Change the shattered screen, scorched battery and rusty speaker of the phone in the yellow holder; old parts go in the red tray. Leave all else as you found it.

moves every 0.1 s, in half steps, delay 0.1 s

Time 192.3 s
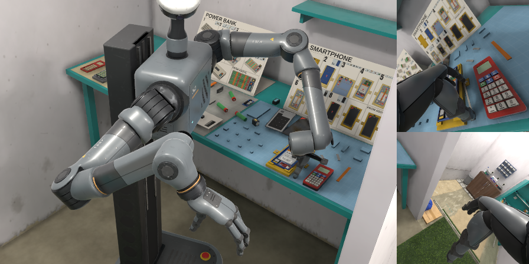C535 R513690429500600500595500467096t517487622i529606623m506607625r482607621e421691469 L596748562493599511457507410050t516498624i528408626m506455564r486457557e581650605

L497492501
L497488501
L497486501
L497482501
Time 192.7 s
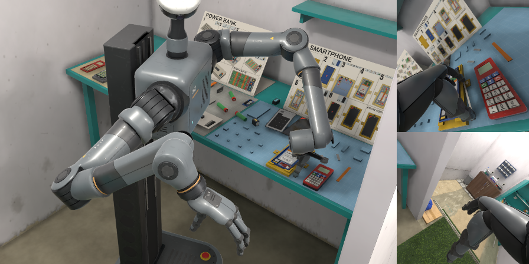C535 R513690429500600500595500467096t517487622i529606623m506607625r482607621e421691469 L596746562493599511457507410050t516498624i528408626m506455564r486457557e580649605

L497480501
L497486501
hold
hold
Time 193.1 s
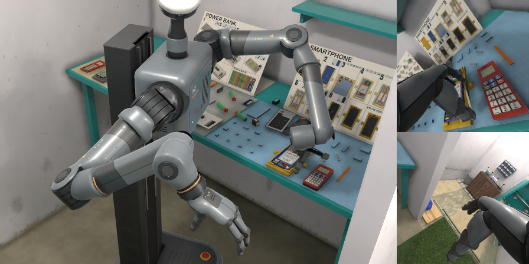C535 R513690429500600500595500467096t517487622i529606623m506607625r482607621e421691469 L596743562493599511456507410050t516498624i528408626m506455564r486457557e580646606

hold
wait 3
L505490515500506500500
L516480531499514502500
L530484555499526502500
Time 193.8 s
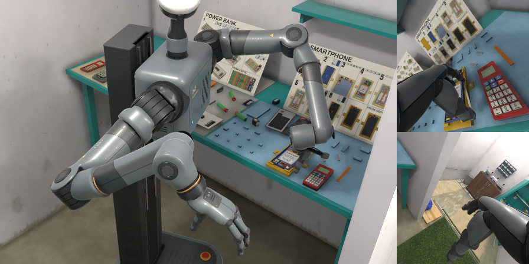C535 R513690429500600500594500467096t517487622i529606623m506607625r482607621e421691469 L597742563493599512455507411050t516498624i528408626m506455564r486457557e580645607

L541496576499536502500
L548502587498540503500t500495500i500505500
L551502591498542503500t500510498i501491498m500501511r500502510
L540500573499534502500
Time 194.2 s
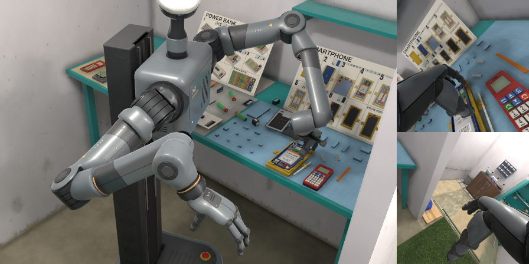C535 R513690429500600500595500467096t517487622i529606623m506607625r482607621e421691469 L607740580494599512432505427036t517489625i527417627m506455564r486457557e579637628

L518500536500518500500
hold
L497500498i500499500m500500501
hold
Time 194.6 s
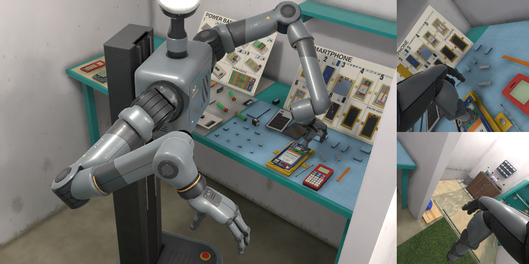C535 R513690429500600500595500467096t517487622i529606623m506607625r482607621e421691469 L611740588495599512423504436051t517500623i528408625m506456574r487459566e577636633

hold
L488500486495496497500
L478500463491494495500t499503500i500497500
L468502441489490491500
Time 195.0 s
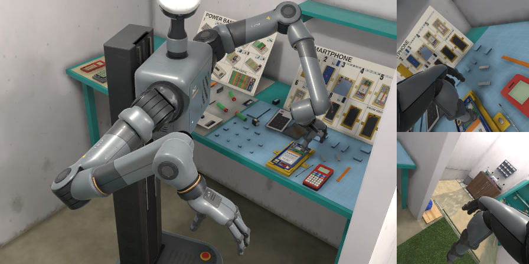C535 R513690429500600500595500467096t517487622i529606623m506607625r482607621e421691469 L610740586496599511424504435052t517500623i528407625m506456575r487459566e577636632

L461502425486488489500
L458504421483486490500
L460506430485486491500
L472518453488492493500
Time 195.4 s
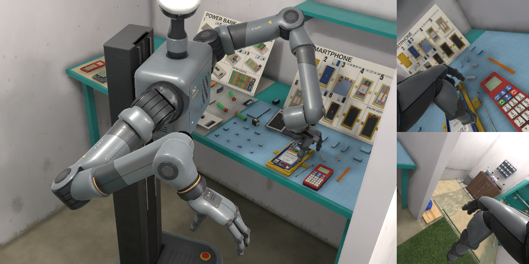C535 R513690429500600500594500467096t517487622i529606623m506607625r482607621e421691469 L603740571502600501430502428056t516503623i528404625m506456575r487459566e579638623

L486528477493496496500
L494522494
hold
L497500501
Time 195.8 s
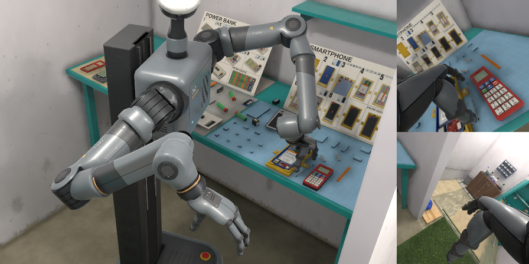C535 R513690429500600500594500467096t517487622i529606623m506607625r482607621e421691469 L600744564506600496434501425056t516503623i528404625m506456575r487459566e581642617

hold
hold
hold
hold
L496506500497502498500
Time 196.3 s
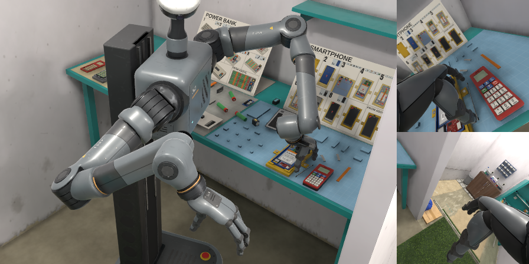C535 R513690429500600500595500467096t517487622i529606623m506607625r482607621e421691469 L600744564506600495433500425056t516503623i528404625m506456575r487459566e580642617

L496510500495502497500
L496512500
L497514501498500499500
L497516501
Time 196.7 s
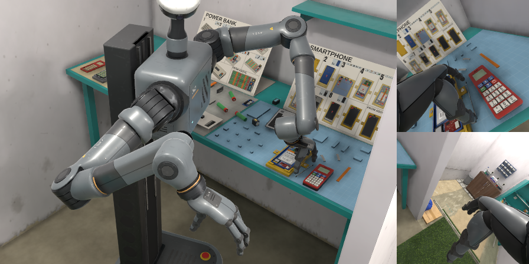C535 R513690429500600500595500467096t517487622i529606623m506607625r482607621e421691469 L600746564507600493433500426056t516503623i528404625m506456575r487459566e581643617

L497514501
L497508501
L497506501
hold
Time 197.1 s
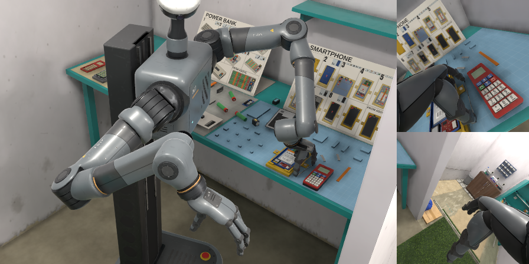C535 R513690429500600500595500467096t517487622i529606623m506607625r482607621e421691469 L600748564507599493433499426056t516503623i528404625m506456575r487459566e581644616

hold
L498502499t501500501
hold
L497502501
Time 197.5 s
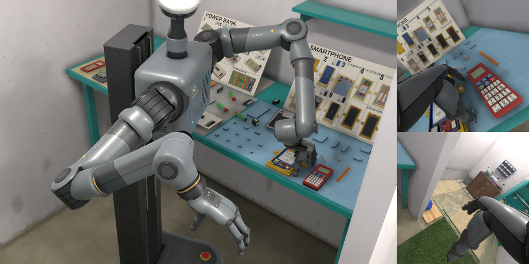C535 R513690429500600500595500467096t517487622i529606623m506607625r482607621e421691469 L600749564507599493433499426057t517503624i528404625m506456575r487459566e581645616

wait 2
Lt500501500
L498502499
L499502497
L499502497i500502500
L501504498t500496501i500506501m500500499r500500499
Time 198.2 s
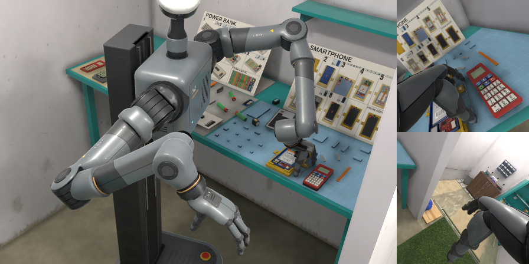C535 R513690429500600500595500467096t517487622i529606623m506607625r482607621e421691469 L600748563507599493433499426057t517504624i528404625m506456575r487459566e581645616

L501504498t500490501i499510501m500500497r500500497
L499502497t500489501i499510501
L499504497t501492501i500506501m500500497r500500497
L499504497t501497500i500503500m500500497r500500497
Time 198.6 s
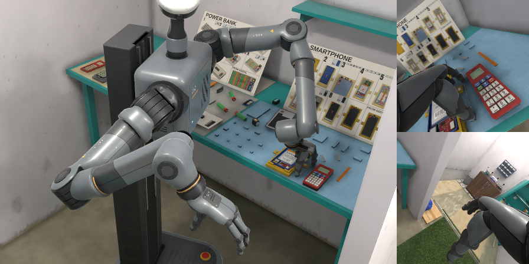C535 R513690429500600500595500467096t517487622i529606623m506607625r482607621e421691469 L601748563507599492433499426050t516499625i528409626m506456572r487459564e581645616

Lt501500500i500501500m500500497
Lt501501500i500500499m500500497r500500497
Lt500502500i500499500r500499499
Lt500502500m500499500
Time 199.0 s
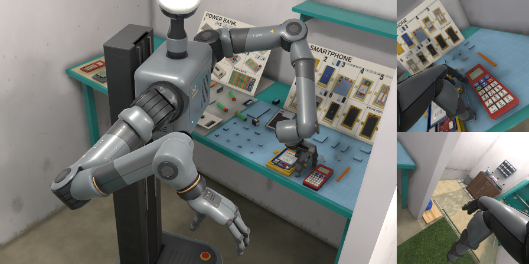C535 R513690429500600500595500467096t517487622i529606623m506607625r482607621e421691469 L601748562507599493433499426051t517500624i528409625m506456569r487459561e581645615

Lt500500499i500498500m500500502r500500502
Li500498500m500500503r500501503
Lt500501500
Lm500500502r500500502
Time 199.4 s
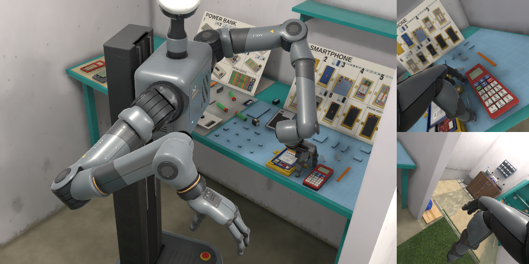C535 R513690429500600500594500467096t517487622i529606623m506607625r482607621e421691469 L601749562507599493433499426053t517501624i528407625m506456570r487459562e581645615

L499502502498500496500t500501500i500499500m500500502r500500502
L499504502494500494500
L497504501492500493500t500497500i500502500
L497504501494500494500i500503500m500500498r500500498
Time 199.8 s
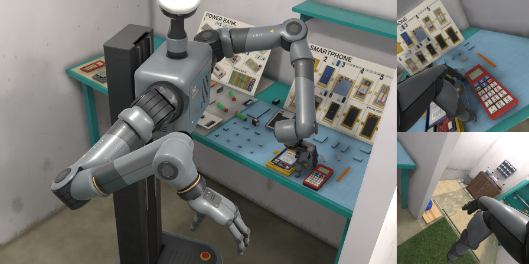C535 R513690429500600500594500467096t517487622i529606623m506607625r482607621e421691469 L601749562510599490433499426054t517502624i528406626m506456572r487459565e581645616

L497504501494500494500t500498500i500501500
L497504501493500496500t500500501i500499500
L500502500495500497500t500501500
L499502502i500499500m500500501r500500501
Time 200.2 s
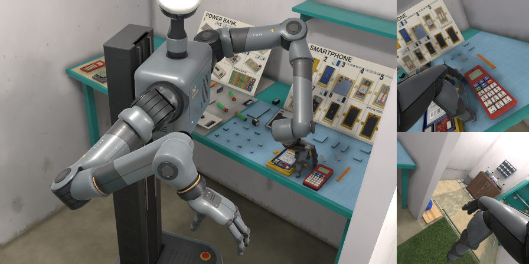C535 R513690429500600500595500467096t517487622i529606623m506607625r482607621e421691469 L601749562513598485433498426053t517501624i528407625m506456571r487459563e581645617

hold
hold
Lt500502500i500498500m500500504r500500503
hold
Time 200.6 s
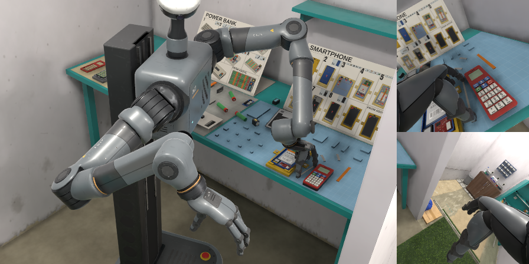C535 R513690429500600500595500467096t517487622i529606623m506607625r482607621e421691469 L601749562514598485433498426054t517501624i528406625m506456572r487459564e581645617

hold
hold
L497498501
L497494501
L495490501507498504500
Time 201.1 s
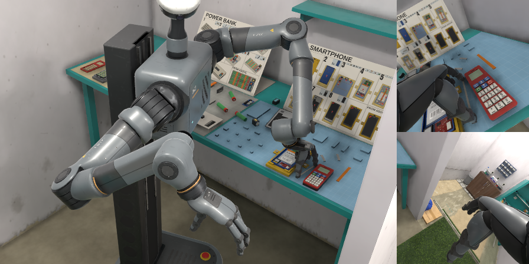C535 R513690429500600500595500467096t517487622i529606623m506607625r482607621e421691469 L601749562514598485433498426056t517503624i528404625m506456575r487459566e581644617

L493488503513498510500
L493490503513498513500
L493490503514496511500
L492490505514496511500
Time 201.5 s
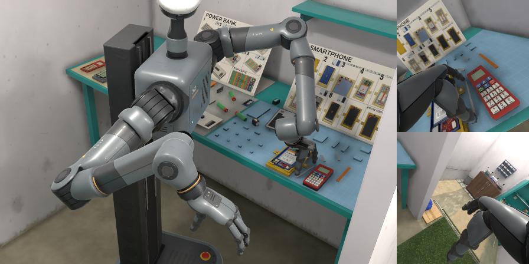C535 R513690429500600500595500467096t517487622i529606623m506607625r482607621e421691469 L600746563507600493434499425056t517503624i528404625m506456575r487459566e581644616

L492492505513498510500
L493496503508500507500
hold
hold
